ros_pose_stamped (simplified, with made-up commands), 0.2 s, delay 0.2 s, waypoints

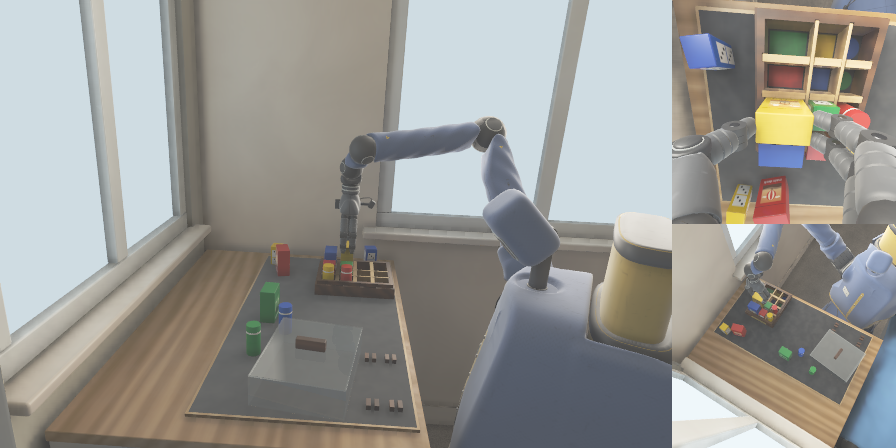R 683 -280 137, 0 0 -100, -47 88 0, 65, tips 0 -44 176, 15 43 178, -15 43 178. Base. Camera -16 1051 672, 47 -83 -30, -86 -50 4
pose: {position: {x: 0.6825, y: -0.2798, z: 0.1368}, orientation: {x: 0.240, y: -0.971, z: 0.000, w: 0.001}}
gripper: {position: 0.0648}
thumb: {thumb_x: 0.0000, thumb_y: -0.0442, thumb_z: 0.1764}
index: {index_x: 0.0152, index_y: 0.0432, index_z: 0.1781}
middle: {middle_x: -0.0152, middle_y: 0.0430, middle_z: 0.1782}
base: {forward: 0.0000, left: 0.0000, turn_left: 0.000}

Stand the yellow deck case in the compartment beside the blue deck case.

pose: {position: {x: 0.6823, y: -0.2804, z: 0.1151}, orientation: {x: 0.246, y: -0.969, z: -0.003, w: 0.000}}
gripper: {position: 0.0511}
thumb: {thumb_x: 0.0000, thumb_y: -0.0299, thumb_z: 0.1738}
index: {index_x: 0.0152, index_y: 0.0322, index_z: 0.1768}
middle: {middle_x: -0.0152, middle_y: 0.0330, middle_z: 0.1764}
base: {forward: -0.0001, left: 0.0004, turn_left: 0.000}
